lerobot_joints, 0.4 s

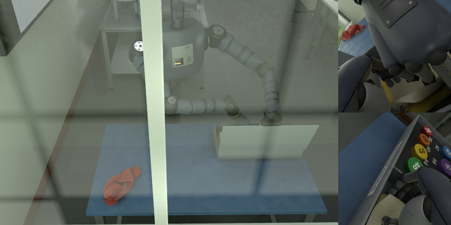R joints 60 -5 -93 75 51 -52 20, 431 211 46, -3 -8 -100, 39 92 -8, 36, tips 15 21 124, 23 72 126, 6 72 125, -10 40 66, -21 39 59. L joints 61 36 -81 63 119 -74 -100, 520 175 47, -5 -11 -99, 38 92 -12, 37, tips 15 -21 124, 24 -72 126, 6 -73 125, -10 -40 66, -22 -40 59. Torso joints 762. Base. Camera 1601 -699 1272, -74 31 -60, 39 92 -2
{"right_j1.pos": 60.5, "right_j2.pos": -4.8, "right_j3.pos": -93.2, "right_j4.pos": 75.2, "right_j5.pos": 50.9, "right_j6.pos": -51.6, "right_j7.pos": 19.7, "right_grip.pos": 38, "right_thumb_x.pos": 15.0, "right_thumb_y.pos": 21.0, "right_thumb_z.pos": 124.5, "right_index_x.pos": 23.4, "right_index_y.pos": 72.4, "right_index_z.pos": 125.6, "right_middle_x.pos": 5.9, "right_middle_y.pos": 72.2, "right_middle_z.pos": 125.3, "right_ring_x.pos": -9.8, "right_ring_y.pos": 40.3, "right_ring_z.pos": 66.1, "right_little_x.pos": -21.3, "right_little_y.pos": 39.3, "right_little_z.pos": 59.3, "left_j1.pos": 61.0, "left_j2.pos": 36.3, "left_j3.pos": -81.2, "left_j4.pos": 62.7, "left_j5.pos": 119.1, "left_j6.pos": -74.0, "left_j7.pos": -99.5, "left_grip.pos": 38, "left_thumb_x.pos": 15.3, "left_thumb_y.pos": -21.0, "left_thumb_z.pos": 124.2, "left_index_x.pos": 23.7, "left_index_y.pos": -72.4, "left_index_z.pos": 125.7, "left_middle_x.pos": 6.2, "left_middle_y.pos": -72.7, "left_middle_z.pos": 124.9, "left_ring_x.pos": -9.9, "left_ring_y.pos": -40.4, "left_ring_z.pos": 65.9, "left_little_x.pos": -21.8, "left_little_y.pos": -39.5, "left_little_z.pos": 58.9, "t1.pos": 761.8, "forward.pos": 0.0, "left.pos": 0.0, "turn_left.pos": 0.0}

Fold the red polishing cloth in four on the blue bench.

{"right_j1.pos": 61.5, "right_j2.pos": -5.3, "right_j3.pos": -92.3, "right_j4.pos": 75.5, "right_j5.pos": 51.8, "right_j6.pos": -52.9, "right_j7.pos": 19.7, "right_grip.pos": 38, "right_thumb_x.pos": 14.9, "right_thumb_y.pos": 21.2, "right_thumb_z.pos": 124.5, "right_index_x.pos": 23.4, "right_index_y.pos": 72.3, "right_index_z.pos": 125.2, "right_middle_x.pos": 5.9, "right_middle_y.pos": 72.1, "right_middle_z.pos": 125.3, "right_ring_x.pos": -9.8, "right_ring_y.pos": 40.3, "right_ring_z.pos": 66.3, "right_little_x.pos": -20.9, "right_little_y.pos": 38.8, "right_little_z.pos": 58.6, "left_j1.pos": 62.4, "left_j2.pos": 37.4, "left_j3.pos": -81.6, "left_j4.pos": 64.0, "left_j5.pos": 119.8, "left_j6.pos": -74.7, "left_j7.pos": -98.7, "left_grip.pos": 38, "left_thumb_x.pos": 15.3, "left_thumb_y.pos": -21.1, "left_thumb_z.pos": 124.2, "left_index_x.pos": 23.7, "left_index_y.pos": -72.7, "left_index_z.pos": 125.2, "left_middle_x.pos": 6.2, "left_middle_y.pos": -72.7, "left_middle_z.pos": 124.9, "left_ring_x.pos": -9.9, "left_ring_y.pos": -40.6, "left_ring_z.pos": 65.9, "left_little_x.pos": -21.5, "left_little_y.pos": -39.6, "left_little_z.pos": 58.6, "t1.pos": 761.1, "forward.pos": 0.2, "left.pos": 0.0, "turn_left.pos": 0.0}
